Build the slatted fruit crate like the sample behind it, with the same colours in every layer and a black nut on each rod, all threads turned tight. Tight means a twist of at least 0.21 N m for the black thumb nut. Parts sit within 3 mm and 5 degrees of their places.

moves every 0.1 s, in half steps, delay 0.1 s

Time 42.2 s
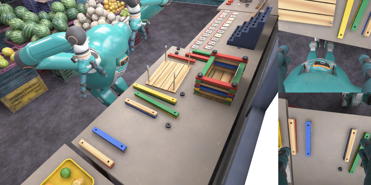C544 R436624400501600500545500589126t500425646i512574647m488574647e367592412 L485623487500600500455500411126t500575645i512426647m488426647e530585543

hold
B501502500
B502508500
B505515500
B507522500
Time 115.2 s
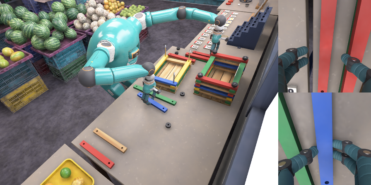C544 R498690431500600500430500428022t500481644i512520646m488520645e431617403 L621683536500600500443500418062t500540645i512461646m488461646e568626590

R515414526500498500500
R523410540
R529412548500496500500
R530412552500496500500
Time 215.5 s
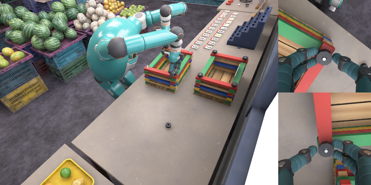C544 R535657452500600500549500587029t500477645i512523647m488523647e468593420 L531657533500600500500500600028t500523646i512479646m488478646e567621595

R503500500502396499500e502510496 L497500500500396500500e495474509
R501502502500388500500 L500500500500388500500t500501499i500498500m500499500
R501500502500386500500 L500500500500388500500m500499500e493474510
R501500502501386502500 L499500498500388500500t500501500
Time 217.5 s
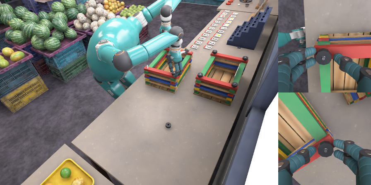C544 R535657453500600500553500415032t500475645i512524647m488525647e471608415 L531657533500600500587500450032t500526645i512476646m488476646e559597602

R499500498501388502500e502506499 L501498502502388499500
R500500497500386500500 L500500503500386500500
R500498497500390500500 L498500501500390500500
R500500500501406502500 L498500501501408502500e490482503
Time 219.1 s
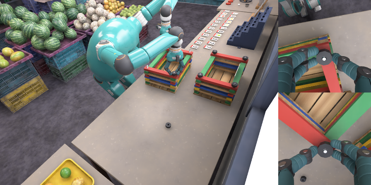C544 R535657452500600500598500522022t500480645i512518646m488519646e472612414 L531657533500600500575500566023t500521646i512481646m488481647e555591604

R500498500500542500500t500507498i500496499m500494498 L499500498500542500500t500485494i500509497m500511496
R500498500500572500500t500510497i500494498m500492498e497486502 L499500498500572500500
R500500500499598498500 L499498498500598500500t500487495i500507498m500510497
R501500502499608498500 L498498497500610500500t500488495i500506498e509514495
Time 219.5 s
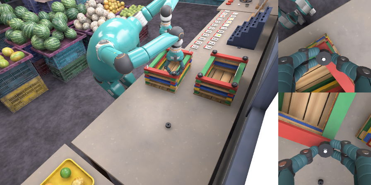C544 R535657452500600500598500480020t500481645i512517646m488519646e472611414 L531657533500600500595500530020t500519645i512483645m488481646e556592603

R500500500500610500500 L498500497498612501500t500488496m500509497
R500500500500612500500t500509497m500493498e498486504 L499500498498612501500t500489496
R500500500499612498500t500508497 L499498498500612500500i500505499
R500498500499612498500i500495499 L499500498500612500500e508514494
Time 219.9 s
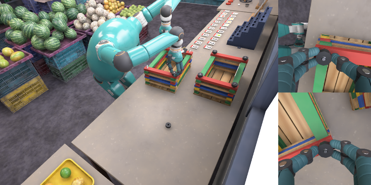C544 R535657453500600500551500414020t500481645i512517646m488519646e472608415 L531657533499600500586501449020t500519645i512483645m488481646e558597603

R500500500500612500500t500507498m500494499 L499500498500612500500m500508498
R500500500500612500500e498486504 L497500500500612500500
R500500500499612498500 L497500500498610501500
R500500500499612498500 L497500500498610501500t500490497
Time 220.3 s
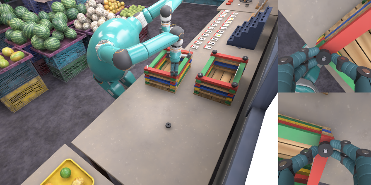C544 R536657453500600500470500405020t500481645i512518646m488519647e471606416 L531657533500600501519501402021t500519645i512482646m488481647e560600601

R500500500500612500500t500506498i500496499m500495498e496486505 L496500501500612500500t500491497e508514494
R499500498500612500500m500496498 L497500502499612498500
R499500498499612498500t500505499 L498500501498612501500i500504499m500508498
R500500500499612498500i500497499m500496499e495486504 L498500501500610500500t500492497m500507498
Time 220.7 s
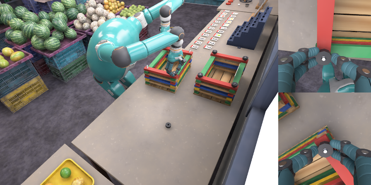C544 R536657452500600500409500459020t500480645i512517646m488519646e471603416 L531657533500600500440500420021t500519645i512482646m488481647e562604600

R500500500500612500500t500506498 L498500501500610500500
R499500498500612500500 L498500501500612500500e507516500
R500500500500612500500t500505498m500496499 L500500503498612501500
R497500500500612500500 L500500503500610500500
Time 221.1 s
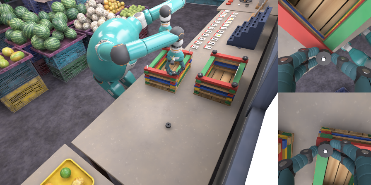C544 R536657452500600500409500541021t500481645i512518646m488519647e470600417 L530657533500600500400500491021t500519645i512482646m488481647e564609599

R497500500499610498500e495482506 L500500503500610500500t500493498e507522492
R500500500499610498500 L500500500500612500500
R498500501500612500500 L501500502500612500500
R499500498500612500500t500506498 L501500502500610500500e505522494
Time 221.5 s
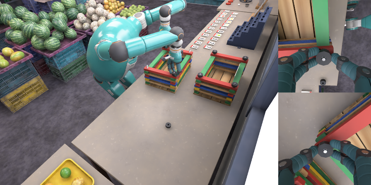C544 R536657452500600500470500595021t500480645i512518646m488519647e469597418 L530657533501600500427501568021t500520645i512482646m488481647e565614598

R499500498500612500500 L500500500500610500500i500503499m500506498
R498500501500612500500i500496499e497482510 L500500500500612500500
R498500501500604500500 L502500499501604502500t500493498e505520494
R500500500499566498500 L500500500501564502500
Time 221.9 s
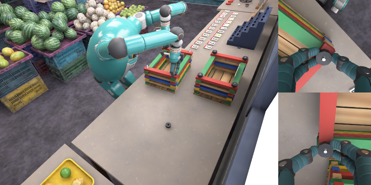C544 R535657452500600500551500586021t500481645i512518646m488519647e468594420 L531658533500600500501500600021t500520646i512482646m488481647e567620596

L499500498500524500500
hold
Li500502499m500505498
Rt500504499i500497499m500497499 L500500500500498500500t500495499i500501500m500504499
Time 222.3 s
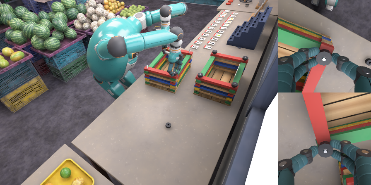C544 R535657452500600500566500575021t500481645i512518646m488519647e468592420 L531657533500600500520500598021t500520646i512482646m488481647e567621595

R500500500500498500500t500501500i500499500m500499500 L500500500500496500500t500498500m500501500
R500500500500494500500t500499500i500501500m500501500 L500500500500494500500t500501500i500499500m500499500
R500500500500492500500t500498500i500502500m500502500 L500500500500492500500t500502500i500498500m500498500
R500500500501486502500t500497500i500504500m500504500 L500500500500486500500t500503500i500496500m500497500
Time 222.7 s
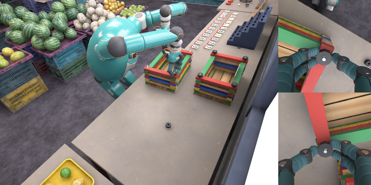C544 R535657452501600500564500577023t500479645i512519646m488520647e468592420 L531657533500600500517500599023t500521646i512482646m488480647e567621595

R500500500501466502500t500497500i500504500m500504500 L500500500500466500500t500504500i500495500m500496500
R500500500500442500500 L499500498500442500500i500497500
R502500499500418500500t500498500i500503500 L499500498500418500500t500502499i500498500
R502500499500400500500 L500500500500402500500i500498500e493476508
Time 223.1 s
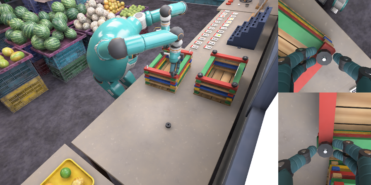C544 R535657452500600500535500594030t500476645i512522646m488524647e468594419 L531657533500600500484500599031t500525646i512477646m488476647e567620596

R501502502500392500500 L500500500500394500500
R501500502500390500500t500499500e503510498 L498500501500390500500e493472510
R501500502500392500500 L499500498500390500500
R501500502500392500500 L500500500500392500500
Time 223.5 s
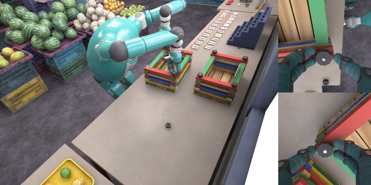C544 R536657452500600500457500590032t500475645i512524646m488524647e469597418 L530658533500600500418500557033t500525645i512476646m488476647e565614598

R500500500500390500500 L500500500500392500500e492476506
R501500502501390502500 L502500499500392500500
R500500503498390501500 L500500497500390500500
R500502503500390500500e503508498 L502500499500390500500e491478505
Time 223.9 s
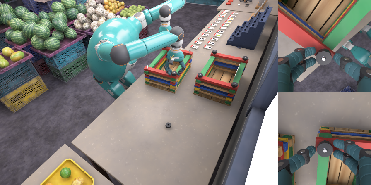C544 R536657453500600500404500529032t500475645i512524646m488524647e470600417 L530657533500600500402500479033t500525645i512476646m488476647e564610599

R498500501501390502500 L500500500500392500500
R498498501500390500500 L500500500500392500500
R500500500500390500500 L500500500500390500500e491478505
R500500500500392500500 L502500499501390502500
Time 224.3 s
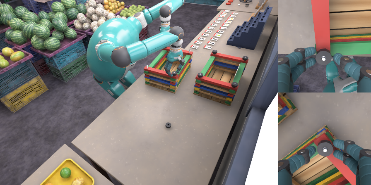C544 R535657453500600500414500449032t500475645i512524646m488524647e471603416 L530658533500600500449500414033t500525645i512476646m488476647e563606600

R498500501501390502500e503510498 L502500499500392500500
R498500501501390502500 L503500500502392499500
R500500500500390500500 L501498502500392500500e489478506
R499502498500390500500 L501500502500390500500
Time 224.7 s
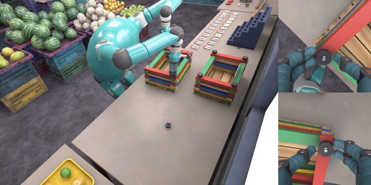C544 R535657453500600500479500402032t500475645i512524646m488524647e471606416 L531658533500600500529500404033t500525645i512476646m488476647e561601601

R497500500500392500500 L501500502500390500500
R499500498501392502500e500508497 L500500500500392500500e489480506
R499500498501390502500 L501500502501392502500
R499500498500392500500 L501500502501394502500
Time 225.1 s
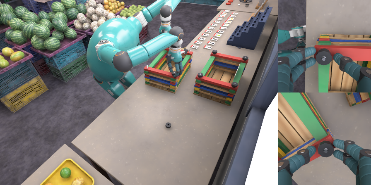C544 R535657453500600500558500418032t500475645i512524646m488524647e471608415 L531658533500600500590500456033t500525645i512476646m488476647e559597602

R500500500500408500500 L501500502502410499500
R502500499500430500500e502502499 L500500500502432499500e491482502
R500500500500462500500 L500500500500462500500
R500500500500488500500 L500498500500486500500
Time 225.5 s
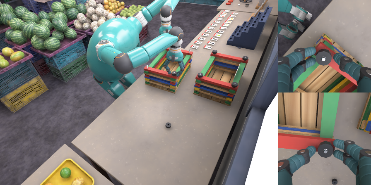C544 R535657452500600500594500467032t500475645i512524646m488524647e472610414 L531658533500600500599500515033t500525645i512476646m488476647e557594603

R500500500
hold
Rt500504500i500496500m500495500 Lt500496500i500503500m500505499
R500500500500504500500t500505500m500494500 L498500501500504500500i500504500m500506499
R501500502500506500500i500496500 L498500501500506500500t500496500m500505500
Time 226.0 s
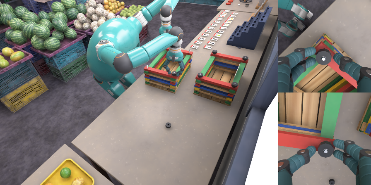C544 R535657452500600500595500468029t500476645i512523646m488522647e472610414 L531657533500600500599500517030t500524645i512477646m488478646e557593603

Rt500505500i500496500m500494500 Lt500496500i500504500m500504500
R502500499t500500501i500496500m500499499 L498500501500502500500t500496500i500504500m500504500
R502500499500504500500t500499500i500495500 L498500501500504500500t500501500i500504500m500499500
R500500500500508500500t500507498i500497499m500494498 L500500500500508500500t500501500i500504500m500499500
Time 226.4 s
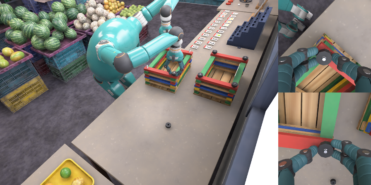C544 R535657452500600500594500466023t500479646i512519647m488519647e472610414 L531657533500600500599500515023t500521646i512481646m488481647e557593603

R500500500500522500500t500519493i500490496m500486496 L500502500500522500500t500499500i500499500m500501500
R500500500500542500500t500523490i500487494m500483494 L500502500500542500500t500488496i500507497m500509497
R500500500500564500500i500487495 L499500498500572500500t500480492i500513495m500515495
R500500500500582500500t500521491i500486495m500483494 L499500498498598501500t500486494i500509497m500511496
